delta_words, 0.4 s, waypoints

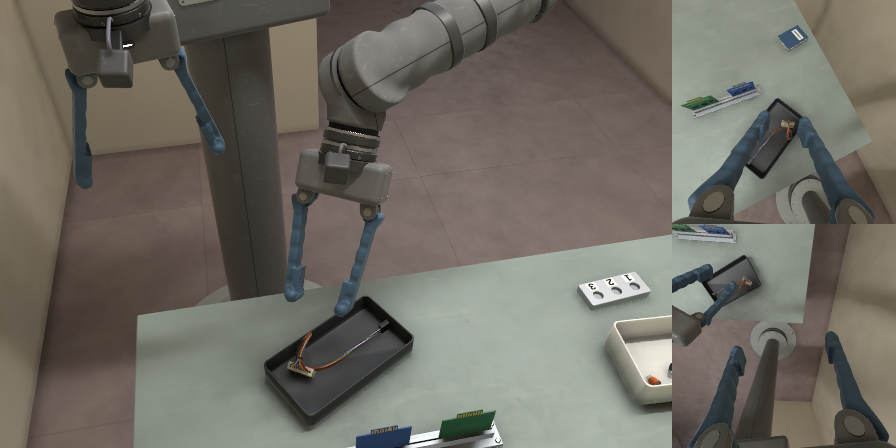R -197 419 535, 0 100 0, -91 0 -41, 124. L -19 574 474, -20 82 -54, -94 0 35, 44. Camera 722, 0 70 72, 100 0 0

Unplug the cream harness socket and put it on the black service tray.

done
